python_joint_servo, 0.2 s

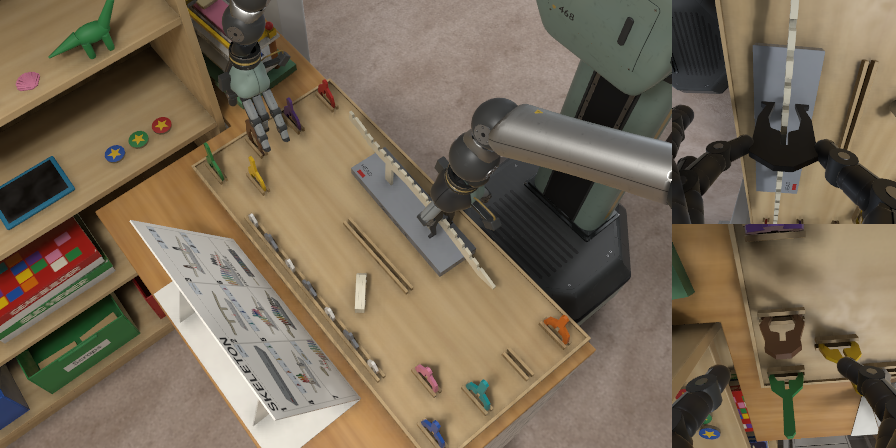R joints 112 48 -124 81 -65 12 33, 638 -392 127, 18 2 -98, -1 100 2, 88, tips 0 -54 145, 23 103 129, 0 52 147, -23 103 129. L joints 112 24 -112 109 -61 17 -6, 484 37 149, -2 -18 -98, 100 -5 -1, 48, tips 0 34 145, 23 -78 144, 0 -32 146, -23 -79 144. Torso joints 684. Base. Camera 971 438 1258, -25 -40 -88, -79 61 -5
right.servo_j([1.947, 0.841, -2.168, 1.409, -1.128, 0.215, 0.568])
right.gripper.move(0.088)
right.move_thumb(0.000, -0.054, 0.145)
right.move_index(0.023, 0.103, 0.129)
right.move_middle(0.000, 0.052, 0.147)
right.move_ring(-0.023, 0.103, 0.129)
left.servo_j([1.957, 0.418, -1.954, 1.902, -1.065, 0.290, -0.110])
left.gripper.move(0.048)
left.move_thumb(0.000, 0.034, 0.145)
left.move_index(0.023, -0.078, 0.144)
left.move_middle(0.000, -0.032, 0.146)
left.move_ring(-0.023, -0.079, 0.144)
torso.move(0.684)
base.move(0.000, 0.000, 0.000)

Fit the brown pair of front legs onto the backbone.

right.servo_j([1.943, 0.841, -2.167, 1.412, -1.125, 0.211, 0.571])
right.gripper.move(0.079)
right.move_thumb(0.000, -0.048, 0.145)
right.move_middle(0.000, 0.047, 0.147)
left.servo_j([1.954, 0.425, -1.956, 1.918, -1.058, 0.267, -0.105])
left.gripper.move(0.034)
left.move_thumb(0.000, 0.020, 0.142)
left.move_index(0.023, -0.078, 0.145)
left.move_middle(0.000, -0.012, 0.141)
left.move_ring(-0.023, -0.079, 0.145)
